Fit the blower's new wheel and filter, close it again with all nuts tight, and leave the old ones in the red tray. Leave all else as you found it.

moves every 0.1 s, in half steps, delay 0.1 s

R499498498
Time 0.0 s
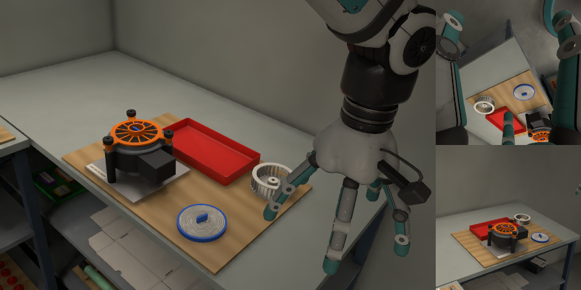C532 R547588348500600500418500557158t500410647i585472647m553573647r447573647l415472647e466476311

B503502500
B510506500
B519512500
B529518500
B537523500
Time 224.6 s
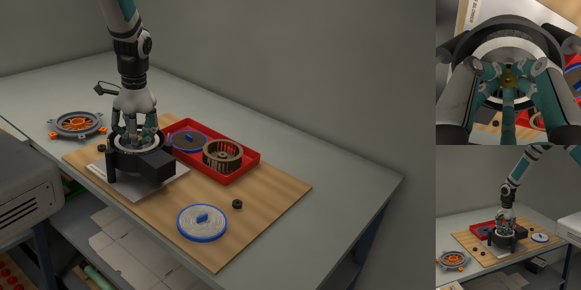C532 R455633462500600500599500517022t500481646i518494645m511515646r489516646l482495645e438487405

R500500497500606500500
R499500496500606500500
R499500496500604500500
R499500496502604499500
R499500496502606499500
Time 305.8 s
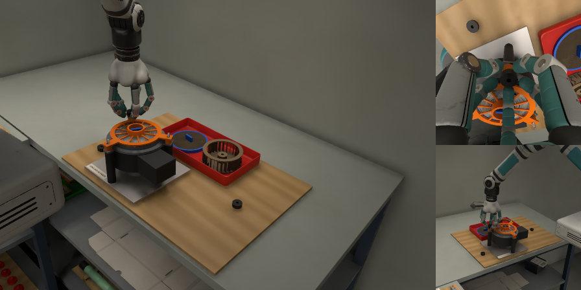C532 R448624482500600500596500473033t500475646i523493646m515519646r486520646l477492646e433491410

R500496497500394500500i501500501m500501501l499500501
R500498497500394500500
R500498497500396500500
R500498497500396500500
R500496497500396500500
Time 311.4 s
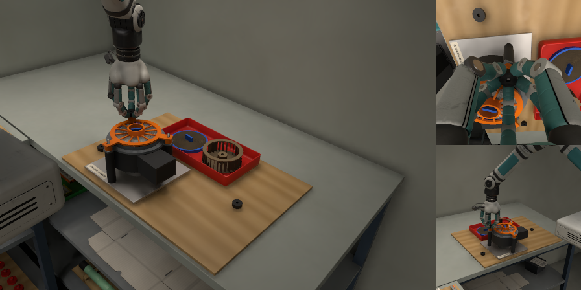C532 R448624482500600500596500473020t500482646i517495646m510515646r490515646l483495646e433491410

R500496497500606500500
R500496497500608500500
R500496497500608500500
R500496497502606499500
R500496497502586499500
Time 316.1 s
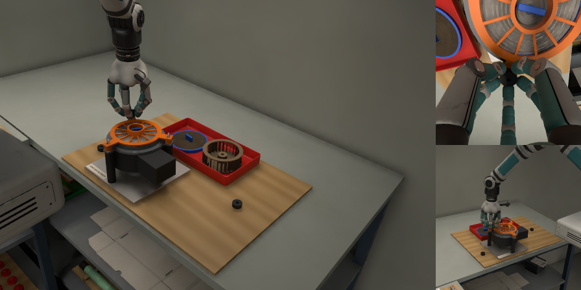C532 R448624482500600500406500535022t500481648i519494648m511516647r489516647l481494647e433491410

R500498497500590500500t500510494i487505491m492489492r507489492l512503492
R500496497500602500500t500511494i486506491m491489492r508488492l514504492
R500496497500606500500t500512493i484506490m490487490r510487490l516504491
R500496497500606500500t500513492i482506489m489486489r511485489l517504490
R500496497501604502500t500514492i481506488m488485489r512485489l518504489
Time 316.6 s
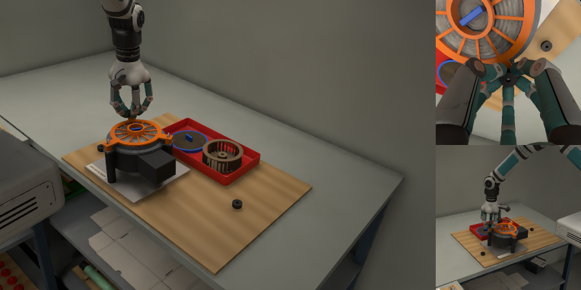C532 R448624482500600499469501595019t500483646i517494646m510514646r489514646l483495646e433491410

R500494497503604500500
R500494497502604499500
R500494497500604500500
R500494497500604500500
R500494497500606500500
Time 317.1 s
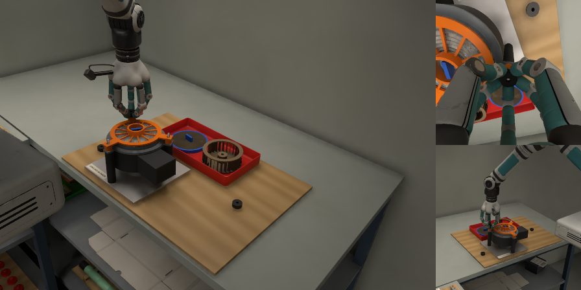C532 R448624482500600500553500585019t500483646i517494646m510514646r490514646l483495645e433491410

R500494497500606500500
R500494497500604500500
R500494497502604499500t500512493i483506490m489487490r510486490l517502491
R500494497502604499500t500509495i487505493m491491493r507489493l512500494
R500494497501592502500m490491493
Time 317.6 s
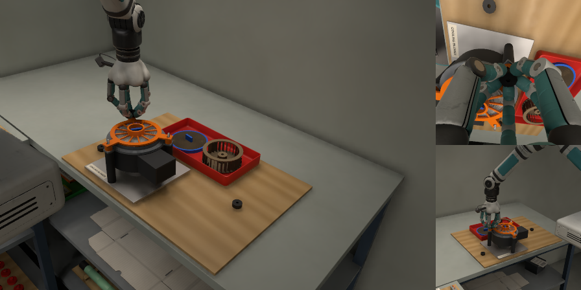C532 R448624482500600500600500494019t500483646i517494646m511513646r490515645l483496645e433491410

R500494497501574502500
R500494497500562500500t500510495i486506492m488491492r506488493l514499493
R500494497500556500500t500512493i484507490m486489490r507486491l516500491
R500496497500556500500t500513493i482508489m485488489r508484490l518500490
R502494496502556499500t500514492i482509488m484487488r508483489l519500490
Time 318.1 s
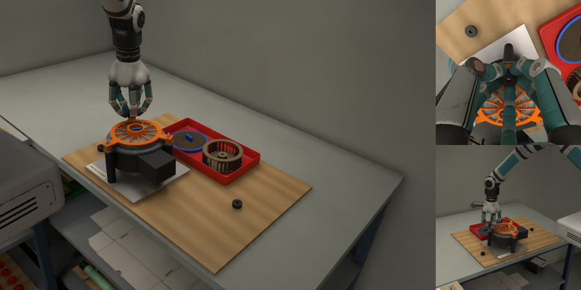C532 R448624482500600500579500439019t500483646i517493646m512513646r491515645l483496645e433491410

R502494496502556499500m483488488
R500494497500558500500i482510488r506483489
R502494496500558500500
R502494496500556500500i483511488m481489488r505481489l516502491
R502494496500548500500
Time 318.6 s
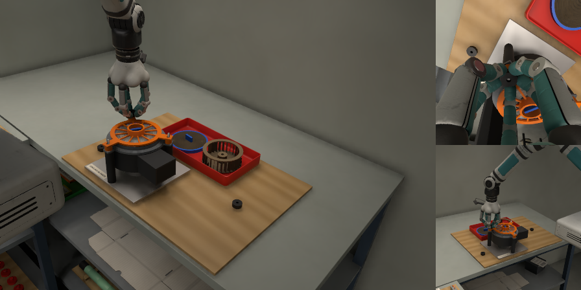C532 R448624482500600500534500406019t500483646i516492646m514512646r493516645l484494645e433491410

R502494496500534500500i484512489m479490488r504480489l516501491
R502494496500524500500
R501494494500520500500i486513489m479491488r503479489l518499490
R499494496500520500500
R499496496500520500500t501514492i488514490m479493488r502478488l520498489
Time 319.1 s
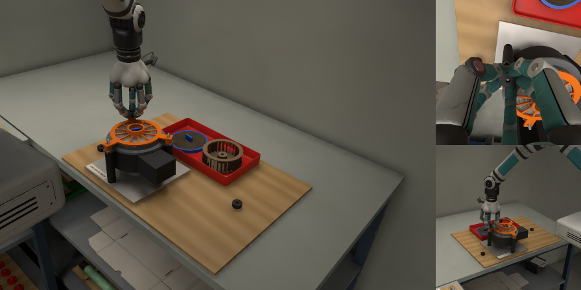C532 R448624482500600500508500400019t500483646i514492645m513511645r493516645l482496646e433491410

R499496496500516500500
Rt501514492i489514491m479493489r501477488l521497489
Ri488515491m485490490r500477488
hold
Ri488514491m488489491r501477488l520499489
Rt500507497i494505496m493495496r503491496l510499496
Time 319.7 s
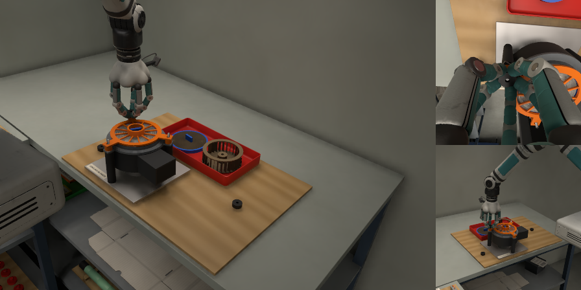C532 R448624482500600500500500400018t500483646i514492645m508514645r493516645l482496646e433491410

Rt500499500i500500499m499500500r501500500l500500501
Ri501500500m500501500r499500500l499500500
Rr498500500
Rt500500499i500501499m499501499l499499499
Rt500499499i501501499m500501499r498501499
Rt500495500i506500500m503504500r495504500l495497500
Rt500492500i510500501m506507500r491506500l493496501
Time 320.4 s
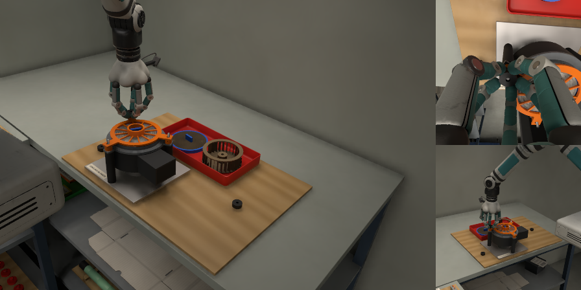C532 R448624482500600500499500400024t500480646i517491645m510517645r492519645l480495646e433491410

Rm506506501r493504501l495497501
R500496497i506500501m504503501
Rt500499501l499499500
hold
R500490497
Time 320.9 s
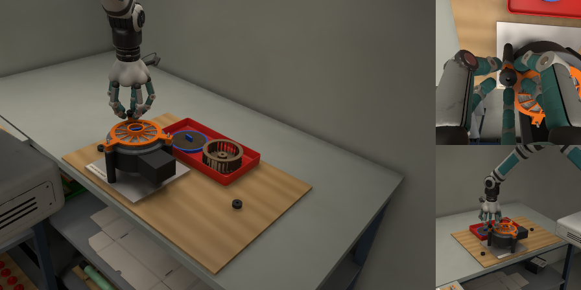C532 R448624482500600500499500400039t500472647i526491646m516522646r484523646l474492646e433491410

R500476497
R507464492500494500500
R518462484500486500500
R537470472500470500500
R555478460500450500500
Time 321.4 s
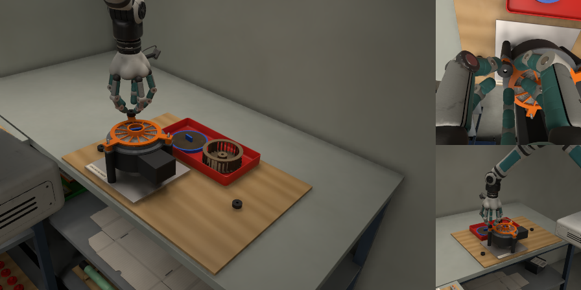C532 R450618481500600500504500400039t500472647i527491646m516523646r484523646l474492646e433487406

R571488448500436500500
R585496440500432500500
R593498434500430500500
R596500432500430500500
R596500432500430500500
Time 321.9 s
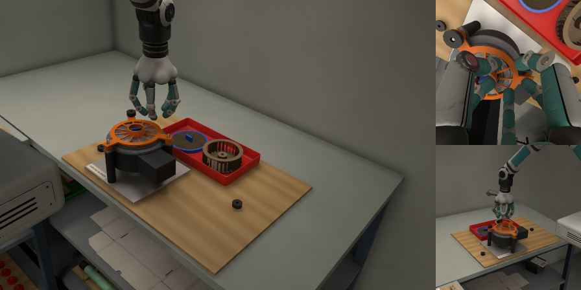C532 R470615467500600500557500418039t500472647i527491646m516522646r484523646l474492646e442482399

R596498432499430498500
R596504432499428498500
R595514433500428500500
R590532437500430500500
R584550441499430498500
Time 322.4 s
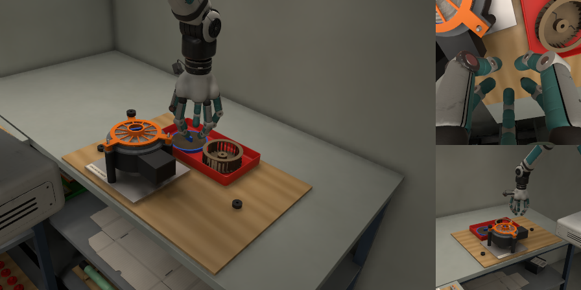C532 R496617450499600500595501470039t500472647i527491646m516522646r484523646l474492646e454482391

R574566446499430498500
R568574451502430499500
R560572457502430499500
R551566461499430498500
R540554470499440498500
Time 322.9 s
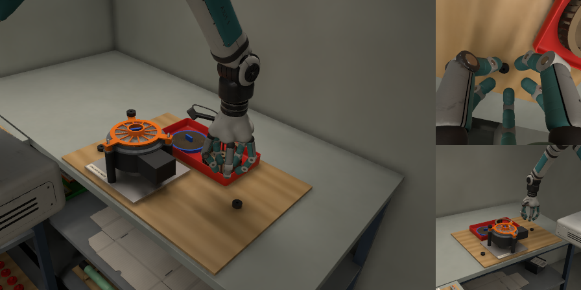C532 R516635436499600500594501534039t500472647i527491646m516522646r484523646l474492646e470493391

R529542478502456499500
R516526488502474499500
R505510494
R500500497499498498500
hold
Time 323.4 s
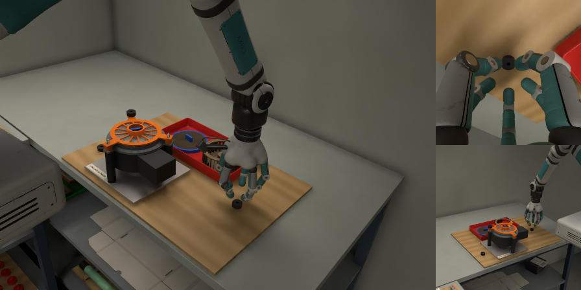C532 R523645431500600500576500565039t500472647i527491646m516522646r484523646l474492646e476501391

hold
R499512498
R499536498
R499548498
R498544497500498500500
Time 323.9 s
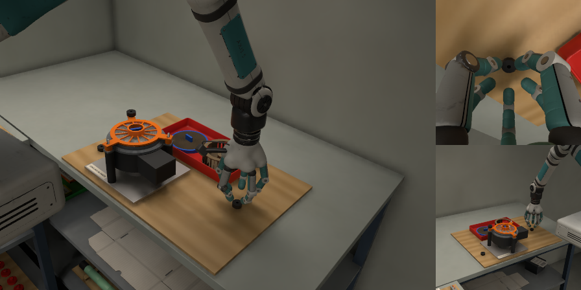C532 R523649431500600499576500565039t500472647i527491646m516522646r484523646l474492646e477503392

R498530497
hold
hold
hold
R499498498
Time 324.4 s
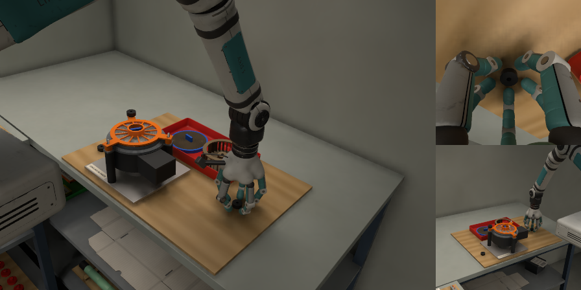C532 R523655431500600499576500565039t500472647i527491646m516522646r484523646l474492646e479508394

hold
R497500500
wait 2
Rt500501499r499500500
Rt500505499i498501500m498497500r501497500l503501500
Rt500508500i494502500m496494500r503494500l507502500
Rt500510500i491503500m495492500r505492500l509503500
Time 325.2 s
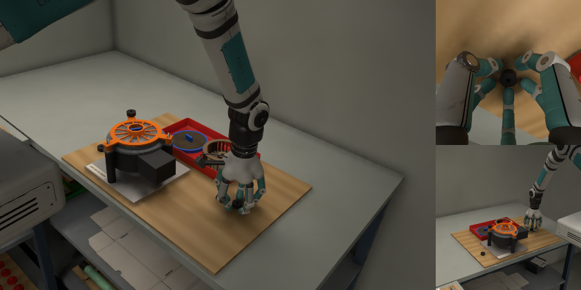C532 R522656431500600499576500565036t500475646i526491646m515521646r484522646l475492646e479508394

Rt500504500i491504500m497496500r506492500l505501500
Rt500504500i496502500m497496500r503496500l505502500
Rt500501500i498501500m500499500r501500500l502501500
Rt500505498i495502497m496495497r504495497l506502497
Rt500508495i489504493m493490493r507490493l511503493
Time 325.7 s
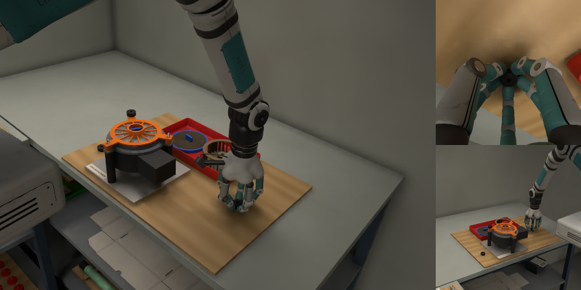C532 R522656431500600499576500565022t500482647i518494647m512516647r488516647l482494647e479508394

Rt500511494i486505491m490487491r510487491l515504491
Ri487504492m491488492l514504492
R500488500t500509495l513504493
R500474500i488504493
R496456501502490499500
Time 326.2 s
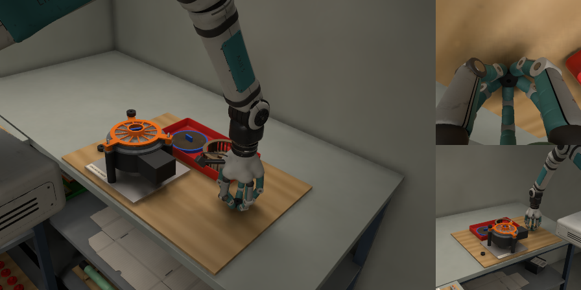C532 R522653431500600499576500565019t500483646i517494645m511515646r489514646l483495646e478506394

R490438503500474500500
R480428507500446500500
R472430513501412502500
R465436519500394500500
R458440524498388501500
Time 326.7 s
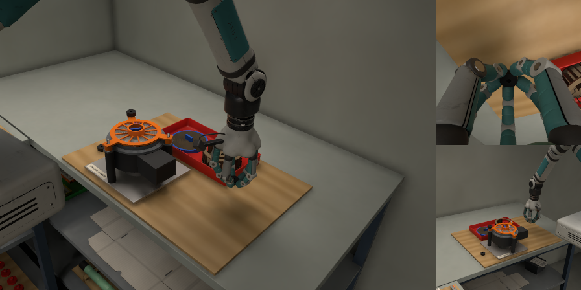C532 R517636435501600500525500597019t500483646i517494645m511515646r489514646l483495646e470493391

R454442525498386501500
R454444525500386500500
R451446525500386500500i488505494l513502493
R451450528500388500500
R446456531498388501500
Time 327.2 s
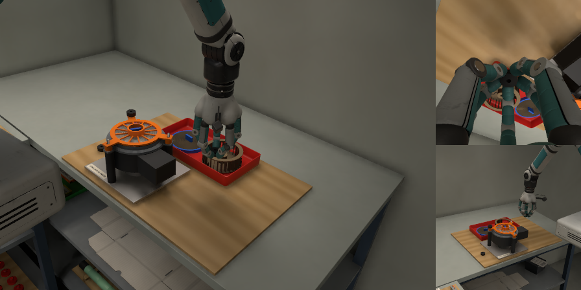C532 R504622442501600500427500569019t500483646i517494646m511515646r489514646l483494646e459483390

R443462534498386501500
R440472533501386502500
R437480533501386502500
R435488534500386500500
R435492537500388500500
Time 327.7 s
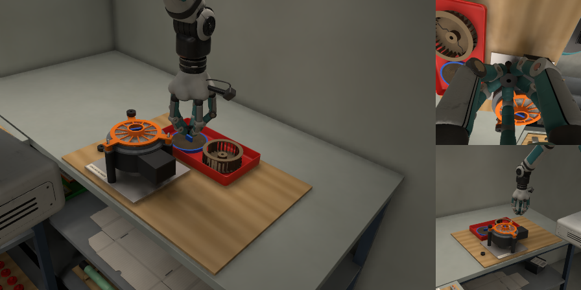C532 R487615452500600500405500469019t500483646i517494646m511515646r489514646l483494646e449479391

R441494532501404502500
R452494526501428502500
R469496516500456500500
R488498504500482500500
hold
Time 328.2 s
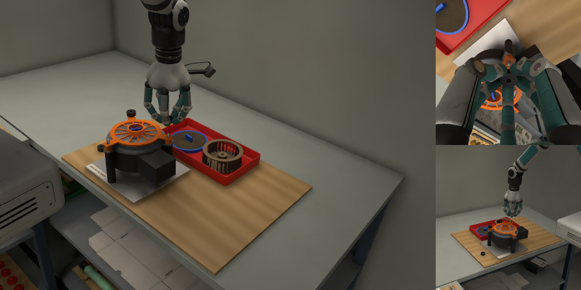C532 R476614458501600500437500423019t500483646i517494646m511515646r489514646l483494646e444479394

R502498496i488505493r511489492
hold
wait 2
R502498496
hold
hold
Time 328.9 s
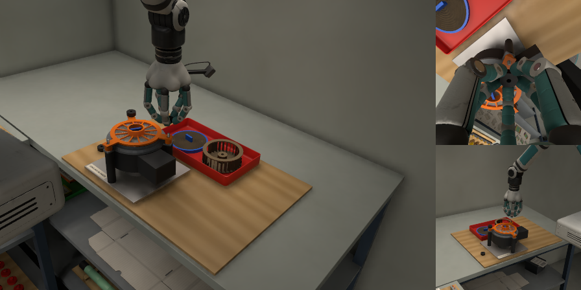C532 R476614458500600500437500423019t500483646i517494646m511515646r489515646l483494646e444479394

hold
R500500497
R500504497
R500508497
R502510499
R502510499
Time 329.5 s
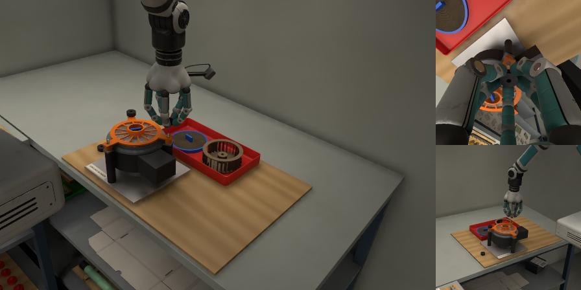C532 R476616458500600500437500423019t500483646i517494646m511515646r489515646l483494646e445480395

R502510499
R500510497
R502510496
R502510496
R500508497
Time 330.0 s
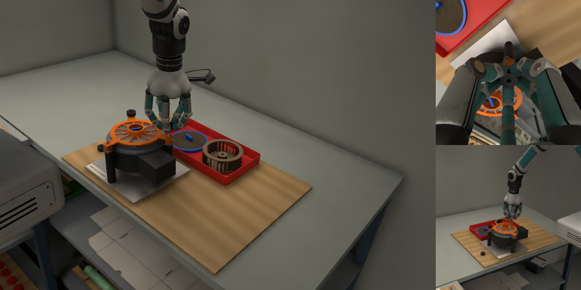C532 R477619458500600500437500423019t500483646i517494646m511515646r489515646l483494646e446482396

R500506497
R500506497
R500506497
R500504497
R500504497
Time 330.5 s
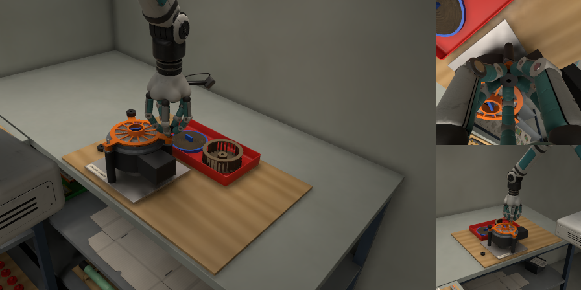C532 R477622458500600500437500423019t500483646i517494646m511515646r489515646l483494646e446483397

R500504497
R499504496
R500506497
R500506497
R500504497
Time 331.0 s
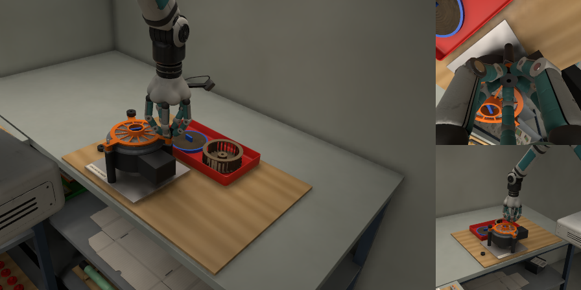C532 R477623458500600500437500423019t500483646i517494646m511515646r489515646l483494646e446483398

R500502497
hold
hold
R500500497500542500500
R500500497500586500500
R500500497500604500500i488506493m490489492r511489491l512502494
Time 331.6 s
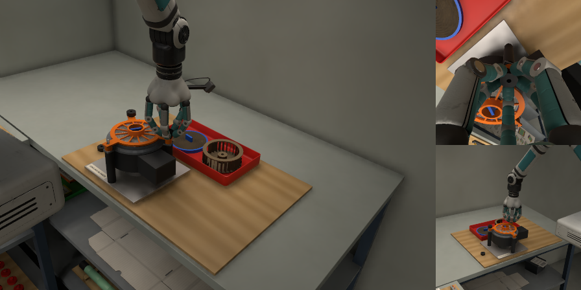C532 R477624458500600500422500438019t500483646i517494646m511514646r489515646l483494646e447484398

R500500497500606500500
R500500497500606500500
R500500497502606499500
R500500497502606499500
R499500498501604502500r509489492
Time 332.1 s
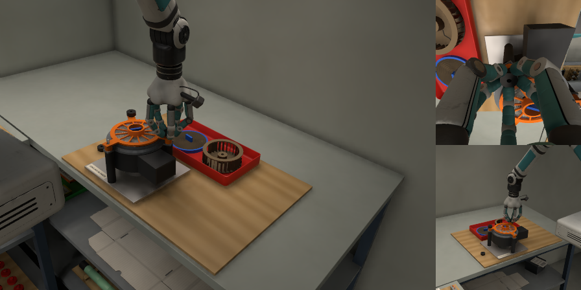C532 R477624458500600500405500530019t500483646i517494646m511514646r490515646l483494646e447484398

R499500498501604502500
R499500498500606500500
R499500498500606500500
R499500498500604500500
R502500499500604500500
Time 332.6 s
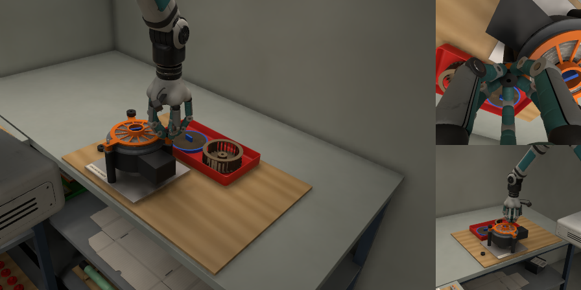C532 R477624458500600500462500593019t500483646i517494646m511514646r489514646l483494646e447484398

R500500500500606500500
R499500498502606499500
R500500497502604499500
R502500499501604502500
R502500499501606502500
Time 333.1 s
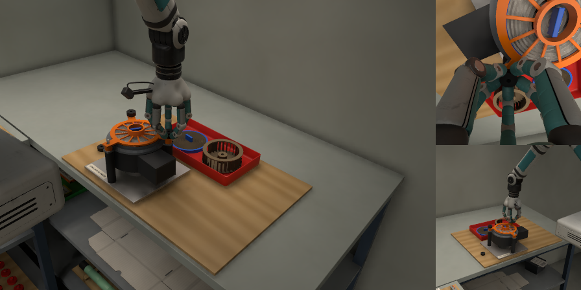C532 R477624458500600500563500578019t500483646i517494646m511514646r489514646l483494646e447484399

R502500499502606499500
R500500497502604499500
R500500497500604500500
R502500499500606500500
R500500497500606500500
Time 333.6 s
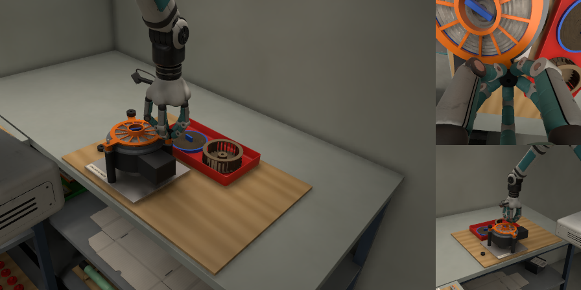C532 R476624458500600499600500491019t500483646i517494646m511514646r489514646l483494646e447484399

R500500497502604499500
R500500497502604499500
R500500497500604500500
R500500497500606500500
R500500497500606500500
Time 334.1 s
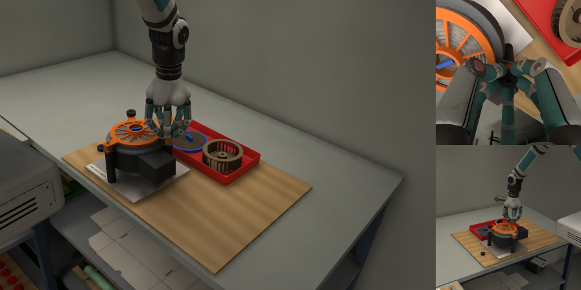C532 R476624458500600500548500412019t500483646i517494646m511514646r489514646l483494646e447484399

R500500497500604500500
R500500497500594500500
R500500497500558500500
hold
hold
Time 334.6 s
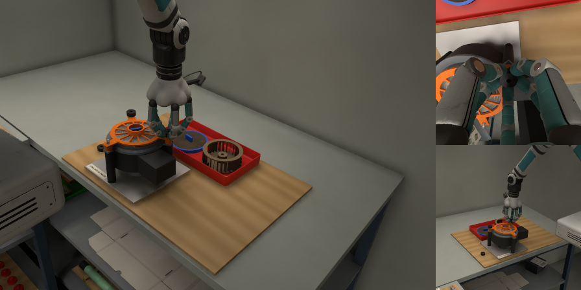C532 R477624458500600500477500403019t500483646i517494646m511514646r489514646l483494646e447484399

Ri488505493m492490493r510491493
Rt500505498i494502497m496495497r505495497l506501498
Rt500499500i500500501m499500500r500499500l500500501
R499500496500498500500i501500500m500501500r499500500l499500500
R499502496500490500500t500499500
R499502496500454500500i501500499m500500499r500501499l499500499
R500500497500416500500t500499500i501500500m501501500r500502500l499499500
R500498497500398500500t500496500i504499500m503503500r498504500l496499500
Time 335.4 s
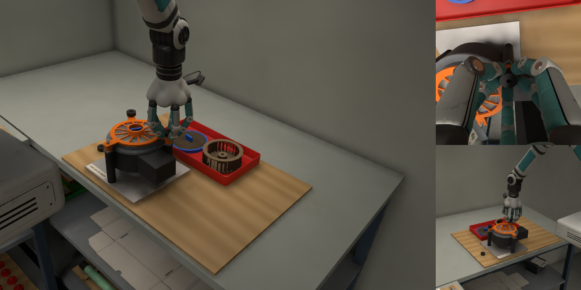C532 R476624458500600500498500400023t500481646i519493646m511516646r487515646l482494646e447484399

R500498497500396500500t500496499i503499500m503503500r498504500
R500498497500396500500r499502500
R500498497501396502500t500498500
R500498497501396502500i501500501r500501501l498500501
R502496496500396500500t500499501m500501501
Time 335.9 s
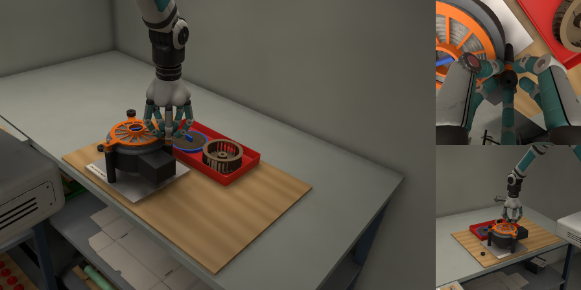C532 R476624458500600500582500442032t500476646i522493646m514519646r486519646l478493646e447484399

R502496496500394500500i501500500
R500498497500396500500i501500500
R500498497500396500500
R500498497500396500500
R500498497500396500500
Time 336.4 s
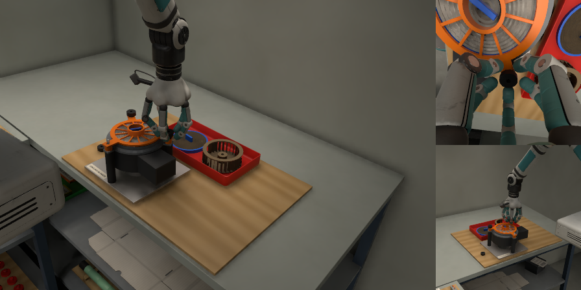C532 R476624458500600500593500535034t500475647i523492647m515520647r486520647l477493647e447484399

R500498497500396500500
R500498497500396500500
R500498497500396500500
R500498497500396500500
R500498497500396500500
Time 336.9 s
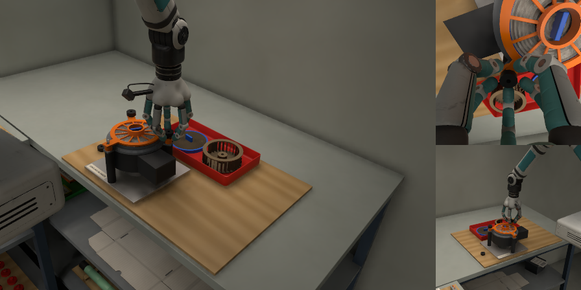C532 R476624458500600500523500597034t500475647i524492647m515520647r486520647l477493647e447484398

R500498497500396500500
R502498499500396500500
R502498499500396500500
R500498497500396500500
R499498496500396500500
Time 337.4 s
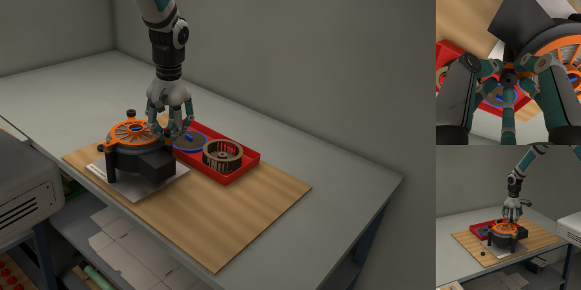C532 R477624458500600500433500574034t500475647i524492647m515520647r486520647l477493647e447484398

R500498497500396500500
R500498497500396500500
R500498497500396500500
R500496497500394500500
R500496497500394500500
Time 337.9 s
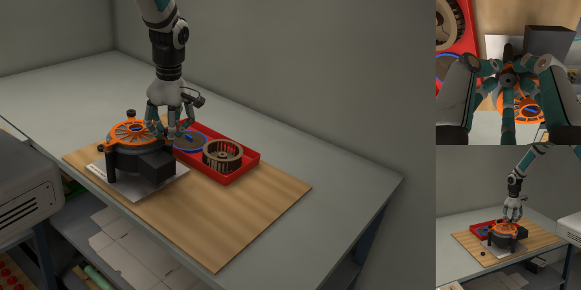C532 R476624458500600500400500495034t500475647i524492647m515520647r486520647l477493647e447484398

R500498497500396500500
R500498497500406500500
R500498497500444500500
hold
R500498497500498500500
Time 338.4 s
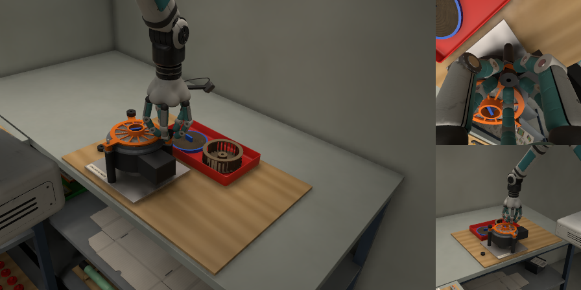C532 R476624458500600500437500423034t500475647i524492647m515520647r486520647l477493647e447484398

hold
Rt500502500i498500500m499498500r502498500l503500500
Rt500505500i495501500m497495500r503495500l506501500
Rt500505500r503495500
R502498496501502502500t500505500i495502500m497495500r503495500l506502500
R500498497501506502500t500504500i495502500m497496500r503496500
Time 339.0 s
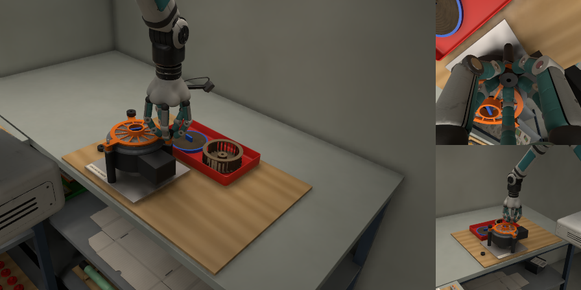C532 R476624458500600500437500422025t500479647i520493647m512517647r488517647l481493647e447484399

R500498497500518500500t500503498i496502498m497496497r503496497l505502497
R500500497500536500500t500507495i491503494m493491493r507491493l510503493
R500500497500568500500r507490493l510503493
R500498497500594500500r506491495l509503495
R500496497502604499500t500507497i491504495r505490494l510503495
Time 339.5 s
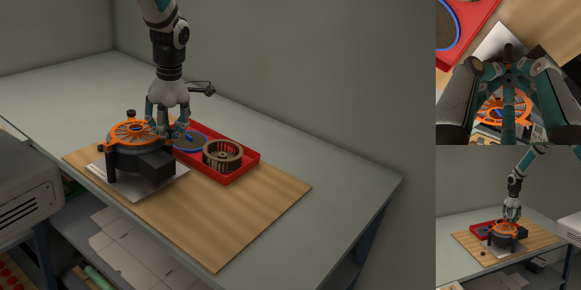C532 R476624458500600500417500444021t500481646i517494646m511515646r490515646l484495646e447484399

R500496497502606499500t500508496i489505494m492491494r506489493l511503494
R500496497500606500500t500510495i488505493m491489493r507488492l513504493
R500496497500606500500
R500496497500608500500m492489493
R500496497500608500500
